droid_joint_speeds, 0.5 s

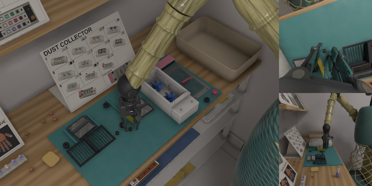R joints 131 -7 33 109 -42 -31 100, 620 95 74, 0 0 -100, 58 81 0, 29. Torso joints 643. Base. Camera 82 604 1124, 45 -47 -76, -73 -69 0

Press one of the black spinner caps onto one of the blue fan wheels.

[-0.10, -0.08, -0.08, -0.03, -0.03, 0.11, 0.03, 0.74, 0.001, 0.000, 0.000, 0.000]
